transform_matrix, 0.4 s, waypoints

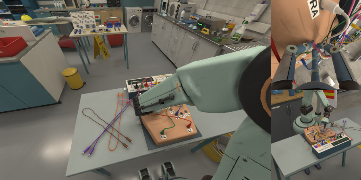R 377 -33 90, 41 -58 -70, 45 -54 71, 12, tips 0 -20 147, 11 4 146, -10 2 145. Base. Head -13 46. Camera 56 192 587, 68 -16 -72, -22 -97 0
matrix: 0.793 0.450 0.411 0.377 0.608 -0.538 -0.583 -0.033 -0.041 0.712 -0.701 0.090; gripper: 0.012; thumb: 0.000 -0.020 0.147; index: 0.011 0.004 0.146; middle: -0.010 0.002 0.145
base: 0.000 0.000 0.000
head: -0.225 0.799

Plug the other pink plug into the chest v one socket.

matrix: 0.792 0.469 0.392 0.378 0.610 -0.568 -0.553 -0.034 -0.036 0.677 -0.736 0.089; gripper: 0.030; index: 0.021 0.013 0.146; middle: -0.021 0.014 0.147
head: -0.223 0.799
